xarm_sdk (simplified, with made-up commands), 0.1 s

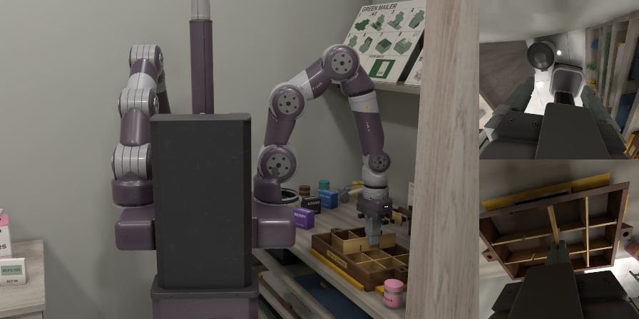R 41 -445 77, -1 1 -100, -94 -34 0, 3. L 430 162 133, 0 0 -100, 0 -100 0, 94. Base. Camera -1270 -67 605, 97 -2 -22, -2 -100 -1
right.set_servo_cartesian([40.6, -445.3, 77.3, 179.8, 0.6, -70.2])
right.set_gripper_position(28)
left.set_servo_cartesian([430.2, 162.4, 132.9, -180.0, 0.1, 0.0])
left.set_gripper_position(850)
base.move(0.0, 0.0, 0.0)

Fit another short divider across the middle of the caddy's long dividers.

right.set_servo_cartesian([38.1, -446.7, 76.6, 179.8, 0.7, -70.2])
right.set_gripper_position(3)
left.set_servo_cartesian([430.1, 162.5, 132.9, -180.0, 0.1, 0.0])
base.move(-0.1, 0.1, 0.0)
